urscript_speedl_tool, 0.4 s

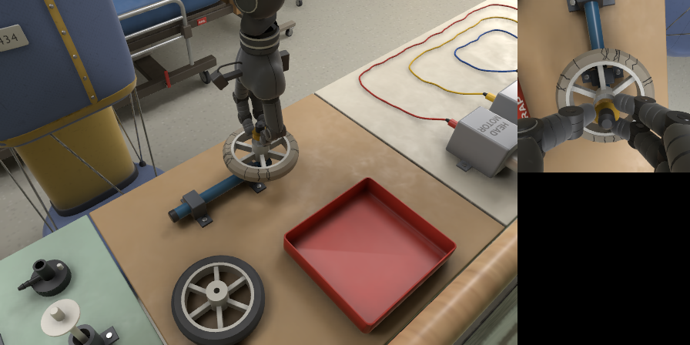R -7 503 545, -1 100 1, -43 -1 90, 16, tips 0 -20 174, 15 19 176, -15 18 176. Camera 1384, -2 75 66, 100 2 0

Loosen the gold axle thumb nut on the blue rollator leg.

speedl(in_tool([-0.003, 0.002, -0.001, 0.01, 0.00, -1.96]), a=5)
rq_move(253)
set_thumb([0.000, 0.000, 0.000])
set_index([0.000, 0.000, 0.000])
set_middle([0.000, 0.000, 0.000])
